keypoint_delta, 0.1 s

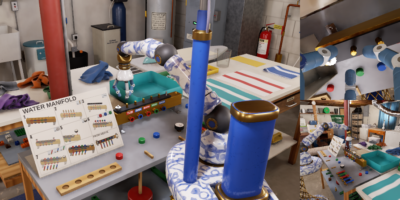R -121 672 1532, 0 100 0, 97 0 -23, 42, tips 0 -29 146, 25 15 146, -25 15 147. Base. Camera 856, 1 41 91, 100 -2 0

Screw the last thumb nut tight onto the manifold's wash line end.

R508501509504499499496499502t500501500i500499500m500500500 B500500500
